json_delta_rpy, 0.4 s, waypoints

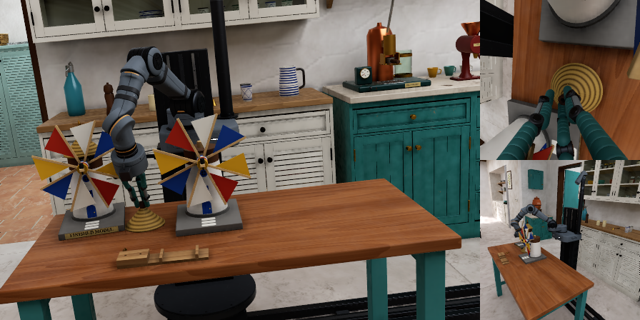R 458 -154 78, -40 7 -91, 60 77 -21, 21. Base. Camera 2079 52 583, -97 7 -24, 9 99 -9

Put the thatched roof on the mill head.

{"arm": {"position": {"x": -1.0, "y": 5.1, "z": 13.0}, "rotation": {"roll": 0.1, "pitch": -0.4, "yaw": 0.1}, "grip": 0.12}, "base": {"forward": 0.0, "left": 0.4, "turn_left": 0.0}}
